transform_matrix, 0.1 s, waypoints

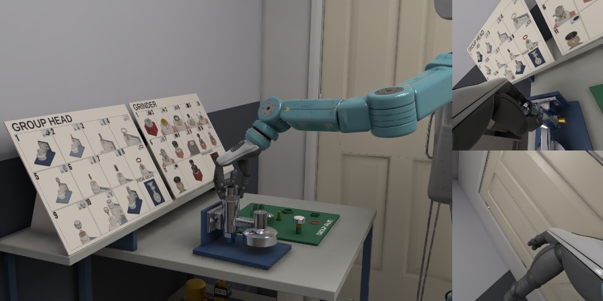R 311 -463 362, 94 33 -1, 32 -89 33, 96, tips 15 -12 123, 21 106 124, 4 106 125. L 451 598 147, 0 0 -100, -70 -71 0, 17, tips 21 -25 124, 14 -70 125, 6 -43 66. Base. Camera -304 1555 485, 62 -76 -19, -78 -63 1
right matrix: -0.095 0.318 0.943 0.311 0.311 -0.890 0.332 -0.463 0.946 0.325 -0.014 0.362; gripper: 0.096; thumb: 0.015 -0.012 0.123; index: 0.021 0.106 0.124; middle: 0.004 0.106 0.125
left matrix: 0.712 -0.702 -0.005 0.451 -0.702 -0.712 0.003 0.598 -0.005 0.001 -1.000 0.147; gripper: 0.017; thumb: 0.021 -0.025 0.124; index: 0.014 -0.070 0.125; middle: 0.006 -0.043 0.066
base: 0.000 0.000 0.000

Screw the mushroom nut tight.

right matrix: -0.095 0.318 0.943 0.311 0.311 -0.891 0.332 -0.464 0.946 0.325 -0.014 0.362
left matrix: 0.550 -0.835 0.001 0.452 -0.835 -0.550 -0.004 0.597 0.003 0.001 -1.000 0.147; gripper: 0.002; thumb: 0.020 -0.064 0.108; index: 0.021 -0.030 0.107; middle: 0.006 -0.043 0.064
